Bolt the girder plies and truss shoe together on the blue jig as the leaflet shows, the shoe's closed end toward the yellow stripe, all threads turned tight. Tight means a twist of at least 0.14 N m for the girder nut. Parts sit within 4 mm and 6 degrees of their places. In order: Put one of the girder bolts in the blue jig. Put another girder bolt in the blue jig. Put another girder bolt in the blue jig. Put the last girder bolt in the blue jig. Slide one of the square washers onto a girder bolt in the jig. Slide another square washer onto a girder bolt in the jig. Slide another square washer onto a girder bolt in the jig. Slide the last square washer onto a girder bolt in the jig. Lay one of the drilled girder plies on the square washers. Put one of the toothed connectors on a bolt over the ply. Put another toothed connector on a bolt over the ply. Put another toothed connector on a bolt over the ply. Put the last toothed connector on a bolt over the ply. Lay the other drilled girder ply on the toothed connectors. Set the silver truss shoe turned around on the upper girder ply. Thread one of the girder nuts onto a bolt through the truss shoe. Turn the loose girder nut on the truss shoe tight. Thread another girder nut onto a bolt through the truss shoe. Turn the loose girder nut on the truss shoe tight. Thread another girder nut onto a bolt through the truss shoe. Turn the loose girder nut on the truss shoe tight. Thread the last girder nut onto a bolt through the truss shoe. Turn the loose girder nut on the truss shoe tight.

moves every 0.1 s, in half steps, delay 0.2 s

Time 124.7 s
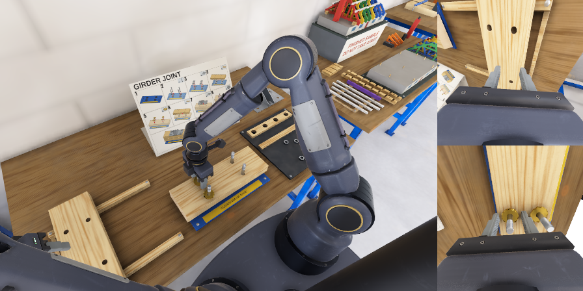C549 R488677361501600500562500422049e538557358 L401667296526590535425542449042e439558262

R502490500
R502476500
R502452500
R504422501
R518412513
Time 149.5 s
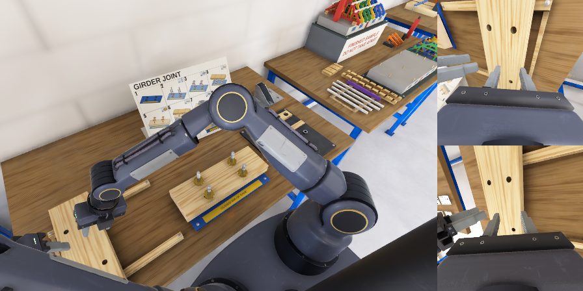C549 R420665310461591485571541557046e510579347 L401667295526590535425542449042e439558262

R502502500
hold
hold
hold
R502514500500500500496 L502512500
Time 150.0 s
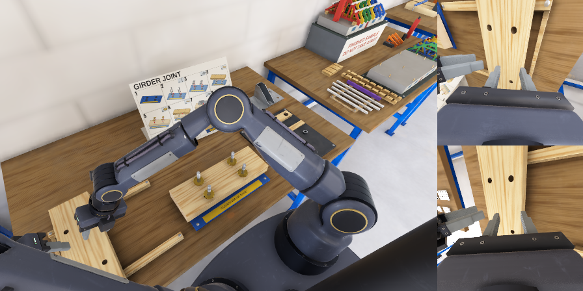C549 R419667310460590483569542559046e509582348 L401667295526590535425542449042e439558262

R502530500 L502530500
R500544500 L502544500
R498544500 L502544500
R497536493 L508534503
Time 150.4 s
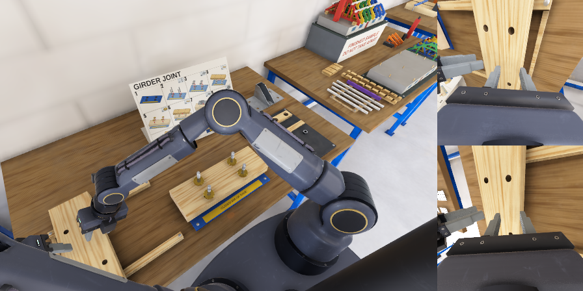C549 R419671310460590483569542560042e508583348 L401671295527590535425542449042e437559262

R491520491 L515522508
R488506488 L519506511
R484502487 L519500511
R486500486 L519500511
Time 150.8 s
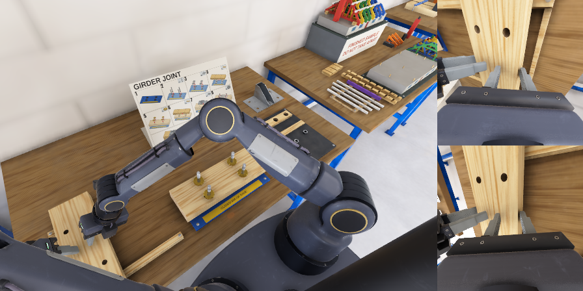C549 R418678309461590483569541560043e505588346 L402678296526590535425542449043e434563264

hold
hold
R488488486 L519490511
R488474486 L519476511
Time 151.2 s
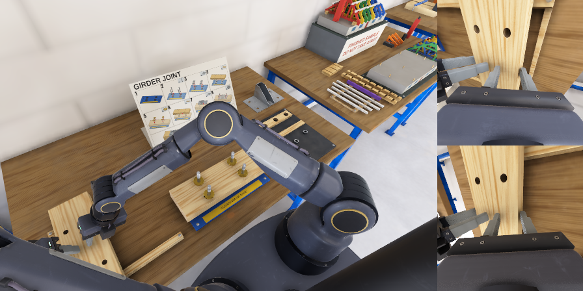C549 R417678309462591485570539560044e504589345 L402678296524591534424539448044e435562264

R488448486 L518452513e518478489
R490422486 L520430513e527468484
R494402487 L524410514e537462482
R498392490495502507500 L527402518503506492500e541460482
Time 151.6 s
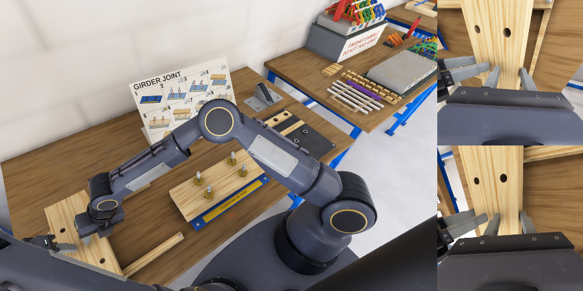C549 R417673309463591485570539560045e505587345 L401672296524591534424539447044e437560263

R512396498495510507500 L540406529503512492500
R531404507497518508500 L556414543503520492500
R552428518497526508500 L576438556505530493500
R567450527497532508500 L589458567505536493500
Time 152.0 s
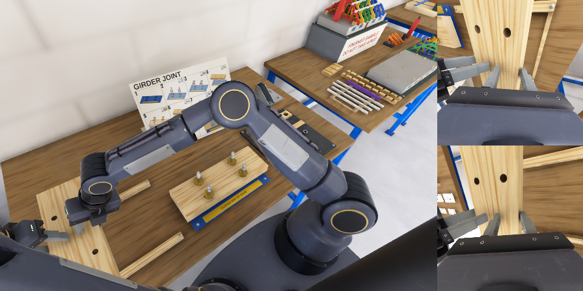C549 R420655310462591487573539556045e510577346 L404653299525591532422539450045e446551259

R574470532495536507500 L598478572503540492500
R572482532497536508500 L600490570503540492500
R574486534497536508500 L602496571503540492500
R572488534497536508500 L605498569503540492500
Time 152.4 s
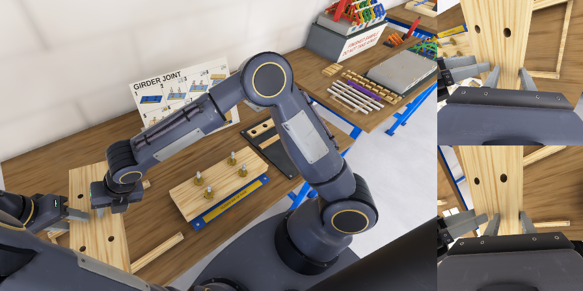C549 R436647318460591496584539538045e524561346 L418646310532591525413539470045e452547260

R569488535499536508500 L603498567501540492500
R567488537499536508500 L605498567501540492500
R563486536498534510500 L604496563501538492500
R565488539499536508500 L605496563501540492500
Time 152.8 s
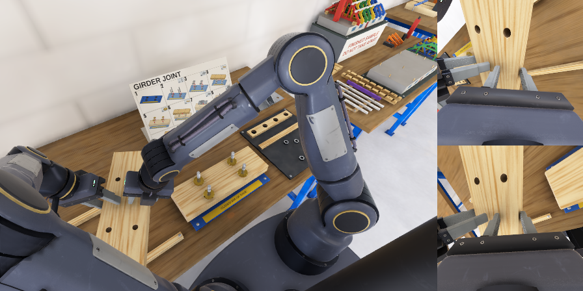C549 R453647326460591508591538515045e536550343 L434646324537592515408538494045e454546266

R561488538501534508500 L602498559499538492500
R559490540501534508500 L602498557499538492500
R561490540501534508500 L604498557497538491500
R558488542501534508500 L603498555497538491500
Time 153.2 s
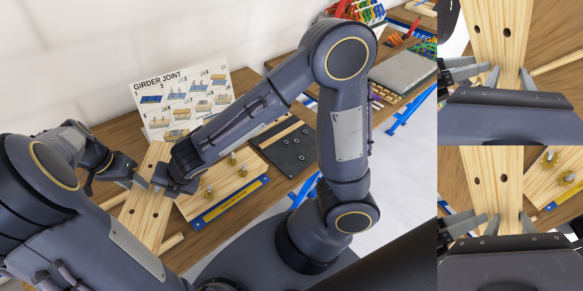C549 R470647334463591518592539491045e547542338 L450646337540592505409538518045e456547275

R558488544501534508500 L603498553497538491500
R556488543503534509500 L601498550497536491500
R558490545503534509500 L604498549497536491500
R556490545503534509500 L602498546497536491500e521530562
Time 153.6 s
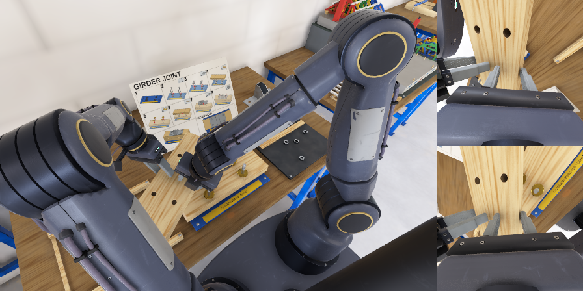C549 R485647342469591526587539468045e557538336 L467646350540591495417539540045e460550287

R557490547503534507500e540492488 L604498547497538493500e524532565
R555490547503534507500 L602498544495538493500
R555490549505534507500 L601498542495538493500
R553492549505532507500 L597502538495536493500
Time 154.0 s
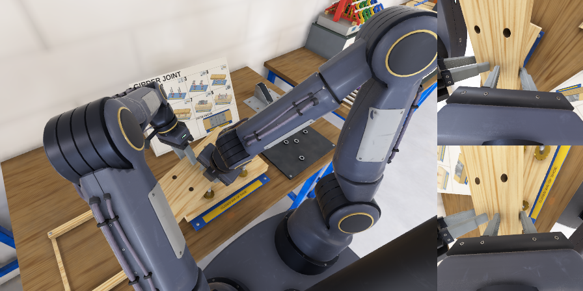C549 R499647350476591533576539448045e566536334 L483646362537592485429538559045e465555299

R542502543505528505500 L585510527495530493500
R531512535505522505500 L568520517495522493500
R512514524505512505507 L544522501495514493500
R498512516 L528520490
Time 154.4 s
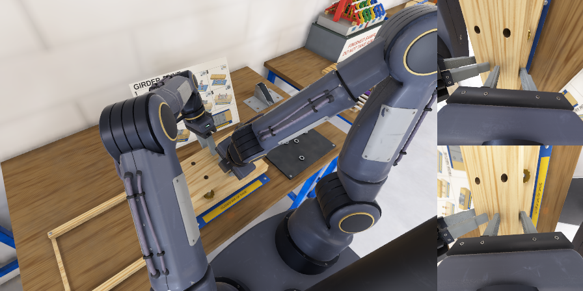C549 R511648358484591537563539433045e573536334 L498647372533592478444538573045e473562312

R490504513 L519512485493504495500
hold
hold
hold
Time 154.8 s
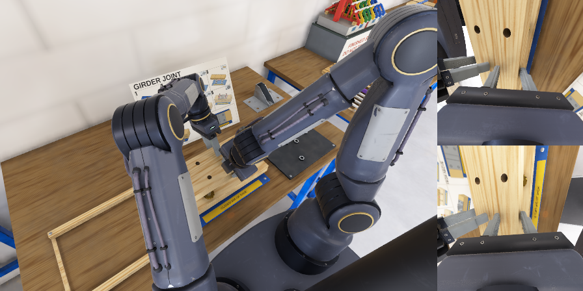C549 R513652359485591538561539431045e570536334 L501651374533592477446538575045e476566316

R488492510
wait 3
R489498508506502503500 L517508480493504493500
R489504506506504501500 L518514478491506491500
R489508506 L516518478491506491500
R489506508 L515516480
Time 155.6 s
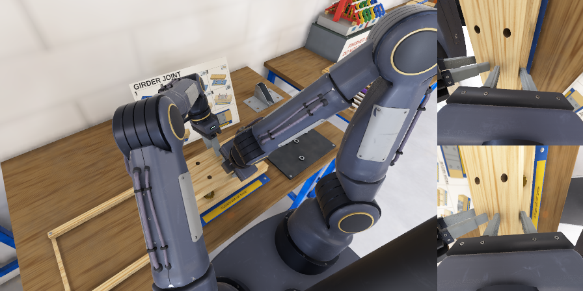C549 R514652359486592538561538430045e569536334 L501651374533591477447538576045e476566316

R488506510505500505500 L517514480
R488504510 L515512480
R488500510
R488494510505500505500
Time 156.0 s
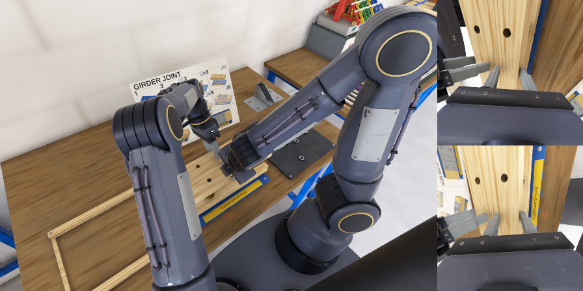C549 R513655358488592538560537429045e565537334 L501655374535591476449540576045e475568317

hold
hold
R490502511 L517508482
R490514511 L517520482
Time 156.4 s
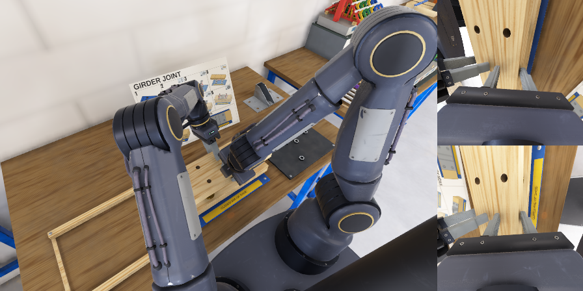C549 R513656358488592537560537429045e564537334 L501656374535591476449540576045e475568317

R488526510 L515534482
R486532510 L513540482
R488528510 L515536480
R490516511 L515526480
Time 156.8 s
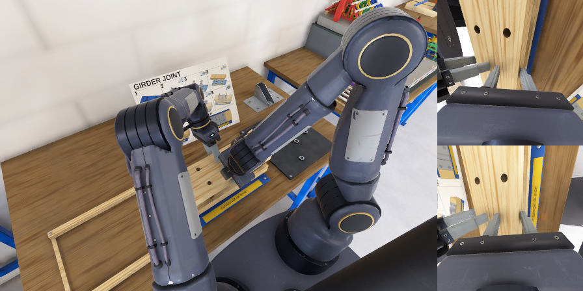C549 R514660358487592537560537429045e559538334 L501659374535591476449540576045e475570319

R490508511 L515516482
R488504510 L515512482
R488500510 L515508482
hold
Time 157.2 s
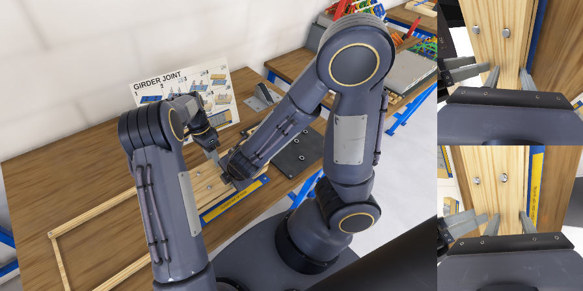C549 R514666358487592537560537429045e550540333 L501665374535591476449540576045e474572320

hold
hold
R498494500505500505518 L505500493
R506492489 L497498504
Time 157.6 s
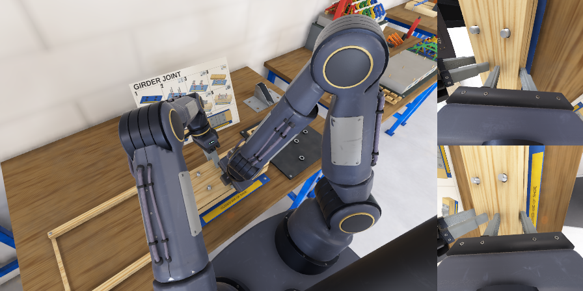C549 R514667358487592537560537429045e549540332 L501666374535591476449540576045e474573321

R508480489506502503500 L495484505
R508466499504506501500 L496464501
R517446519500522500500 L493434491500504500500
R532438539496542499500 L483412479504510501500
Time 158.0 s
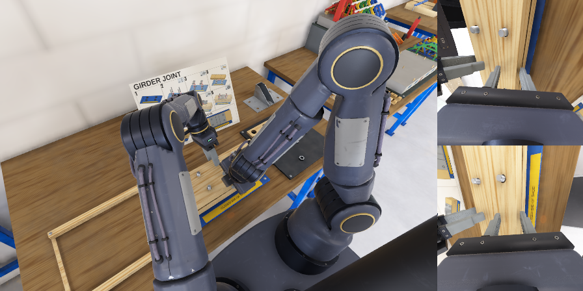C549 R515665357486591540559539429048e551539331 L501665375536589473450543575042e474575322

R546454556494560497500 L455418452510526504500
R553476563492572497500 L427442426515540506500e461434427
R556492568492578497500 L405470408519548507500
R554496567494578497500 L402488404519550507500
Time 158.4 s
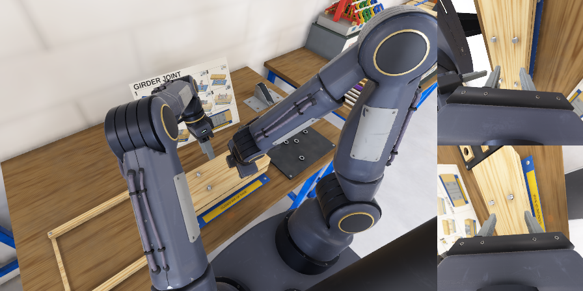C549 R522655366501592539532537413063e565537334 L494649368531591473460538583042e473565315

R556498568495578495500 L400494399519552507500
R555498563492576497500 L404496404521552509500
R557500566492578497500 L402496402521554509500
R555500565494576497500 L404496404521554509500
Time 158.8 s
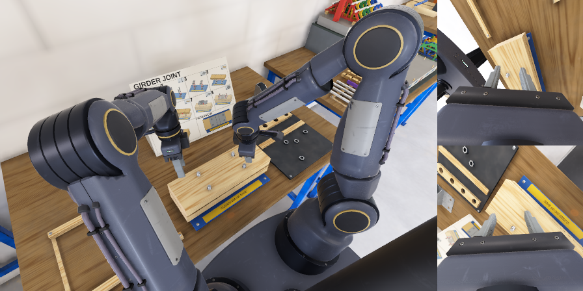C549 R533654381522594527481531407063e565538340 L474647348517596478491524597042e464553296

R553500565494578497500 L401496406521554507500
R551498563494576499500 L407498408519552507500
R549498564495576503500 L421502421517546507500
R549498564497576506500 L437506435515538506500
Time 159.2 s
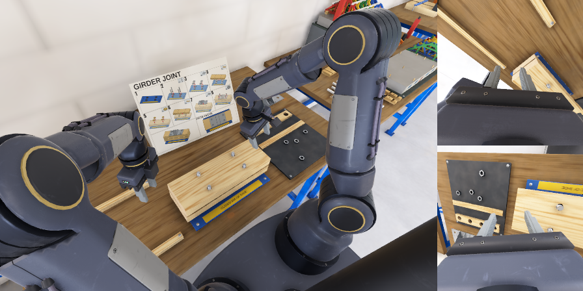C549 R544654395533594506434528430063e561542349 L453646329505599490528508596042e459545273

R546500566497576506500 L458508457511528506500
R544500566497576508500 L477508476508518503500
R544500566497576508500 L491506491502510500500
R544500568499578508500 L497502495
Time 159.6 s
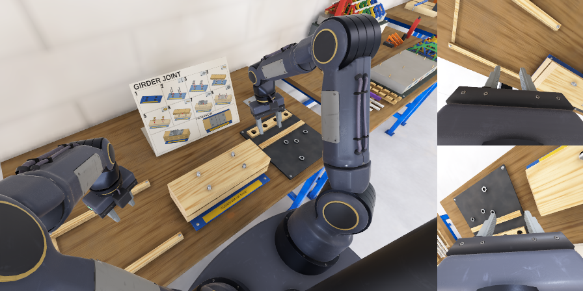C549 R554654409527595485406523475063e560548359 L442648317500600499551501586042e459542258

R544500570499578508500 L500500498500500500500
R542498567497576508500
R542498567497576508500
R541500571499576506500
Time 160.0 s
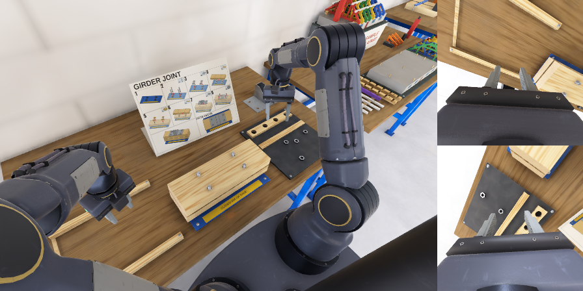C549 R563654423510596472406518530063e563556371 L441649316500600500554500584042e459542257

R541500571501574506500
R543500576505578505500
R545498576507578505500
R543498576507576505500
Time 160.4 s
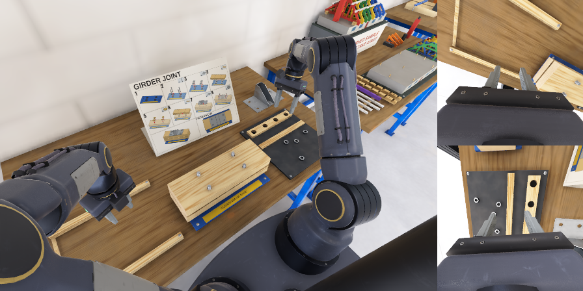C549 R571654439489595472435515575063e569567382 L441649316500600500553500585042e459542256

R543500576508576503500
R543502578508578503500
R543504576510578504500
R541506571510576504500
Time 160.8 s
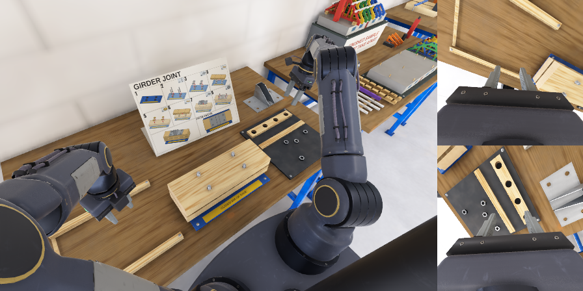C549 R580655455475596487486510598063e577577388 L441649316500600500553500585042e459542256

R540508569510578502500
R538514565508578501500
R535520558508576501500
R534526554510574502500e493522509
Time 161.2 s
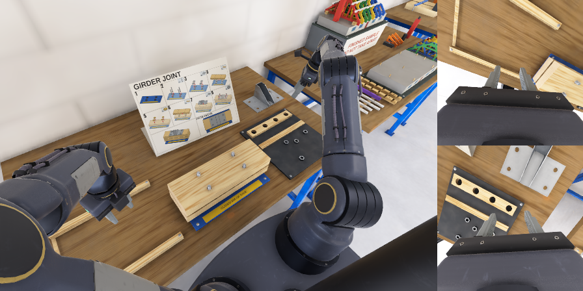C549 R589656470471595508540505592063e583585392 L441649316500600500553500585042e459542256

R526528539508564499500
R517530523506552499500
R508524513506538499500
R503516505504524499500
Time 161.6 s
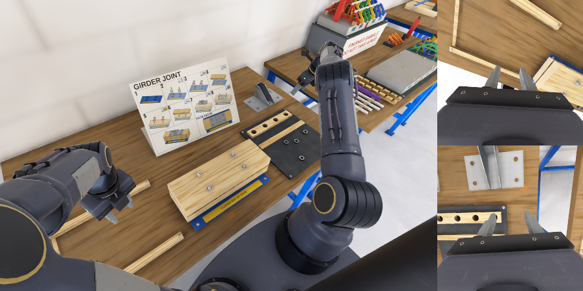C549 R595662480478594525579502561063e583589394 L441649316500600500553500585042e459543256

R500508500
hold
R501500496500500498500
hold
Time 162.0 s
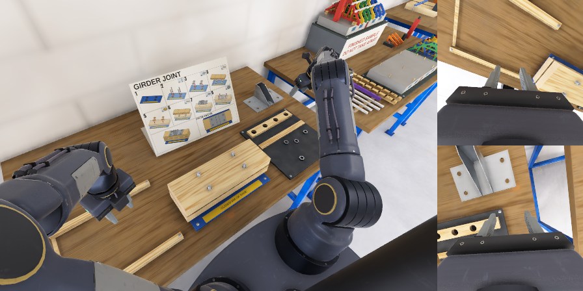C549 R596666482483594530587500549063e580589394 L441649316500600500553500585042e459543256

hold
R500496498
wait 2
R499496496
R497496495 L499500496
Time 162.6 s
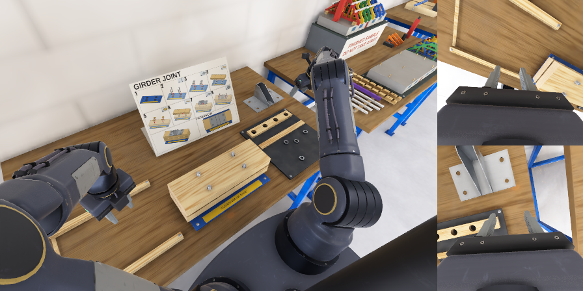C549 R596666482484594530587500549063e580589394 L441649316500600500553500585042e459543256

hold
hold
hold
B502498505
B507492519
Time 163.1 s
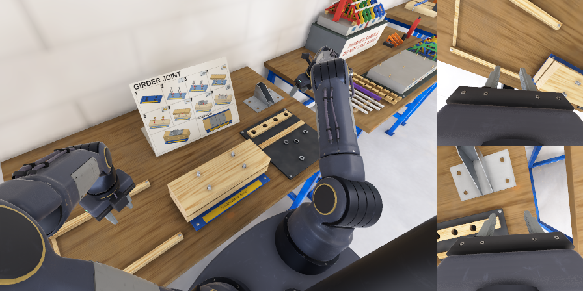C549 R596666482484594530587500549063e579588393 L441649316500600500553500585042e459543256

B514484537
B520479550
B520478551
L500498498 B517482543
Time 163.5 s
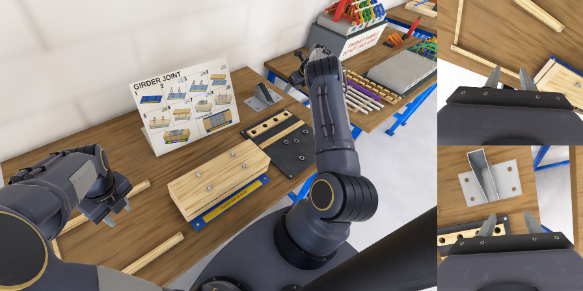C549 R585665488482594529584500554063e574588399 L439649314500600500549500587042e461543256

B509490525
hold
hold
hold
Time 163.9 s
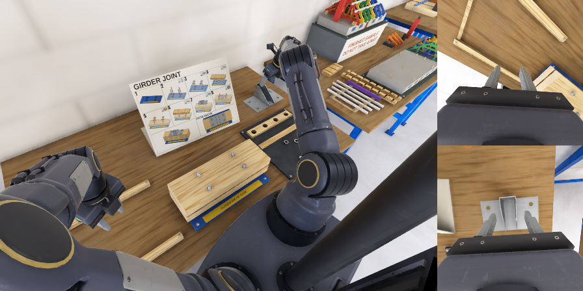C549 R560666502479594526577500563063e559588411 L436649312500600500538500593042e465542255

hold
hold
hold
hold
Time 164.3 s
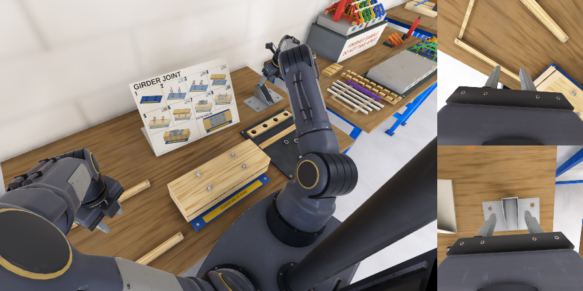C549 R560666501479594526577500564063e559588411 L436649311500600500538500593042e465543255

R500512498
R500528498
R500546498
R503552496
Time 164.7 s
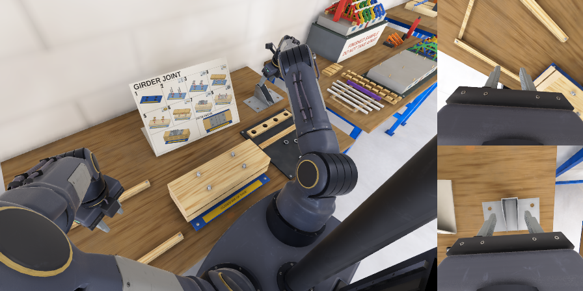C549 R560667501479594526577500563063e559589412 L436649311500600500538500593042e465543255

R502544498
R500528498
R498512498
R501504496
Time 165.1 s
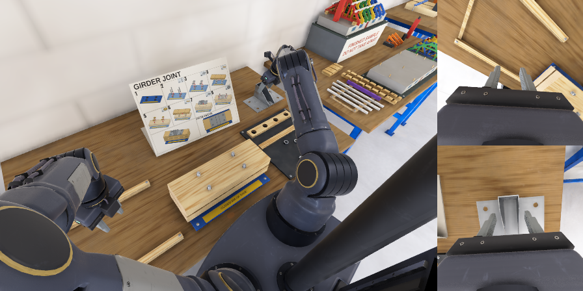C549 R560677501479594526577500563063e560594413 L436649311500600500538500593042e465543255

hold
hold
hold
R500512498
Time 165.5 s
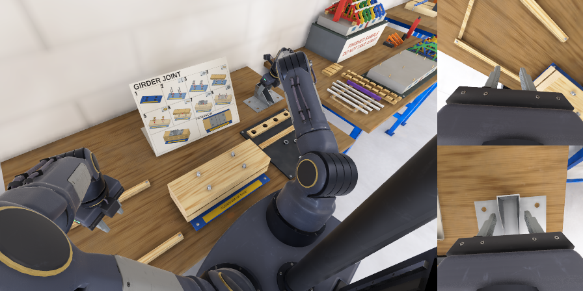C549 R560679501479594526577500563063e560595414 L436649311500600500538500593042e465543255

R500526498
R501534496
R502528498
R501518496
R500506498
